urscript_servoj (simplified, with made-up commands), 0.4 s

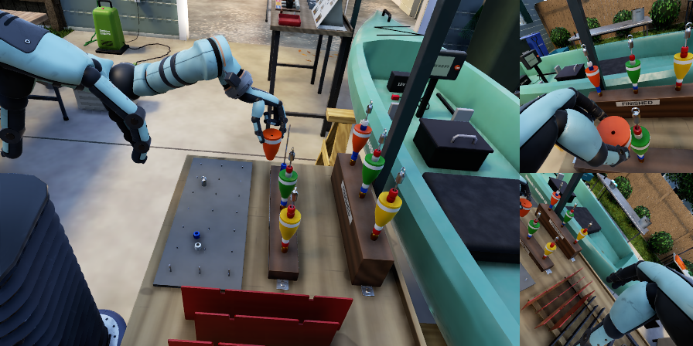R joints 146 91 -99 123 -108 96 -149, 408 -228 446, 0 0 -100, 100 0 0, 81, tips 13 -10 103, 18 89 104, 3 90 105. L joints 60 33 -24 87 62 -92 96, 658 129 220, 17 -47 -86, -94 -34 0, 23, tips 13 -13 105, 13 -60 105, 5 -38 53. Torso joints 240. Base. Camera 515 -477 616, 15 76 -63, 99 -14 7
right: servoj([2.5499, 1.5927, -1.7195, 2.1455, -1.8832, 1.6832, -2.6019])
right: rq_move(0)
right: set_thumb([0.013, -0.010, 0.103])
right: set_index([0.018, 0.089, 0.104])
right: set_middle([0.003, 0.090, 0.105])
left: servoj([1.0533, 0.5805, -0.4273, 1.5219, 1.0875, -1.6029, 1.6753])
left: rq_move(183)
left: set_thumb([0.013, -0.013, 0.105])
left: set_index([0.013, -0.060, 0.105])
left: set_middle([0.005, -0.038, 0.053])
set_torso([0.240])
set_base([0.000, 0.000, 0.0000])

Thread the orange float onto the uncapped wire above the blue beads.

left: servoj([1.1221, 0.6804, -0.3345, 1.3153, 1.2102, -1.5273, 1.4215])
left: rq_move(231)
left: set_thumb([0.014, -0.025, 0.103])
left: set_index([0.014, -0.049, 0.103])
left: set_middle([0.005, -0.037, 0.053])
set_base([0.000, 0.000, -0.0001])
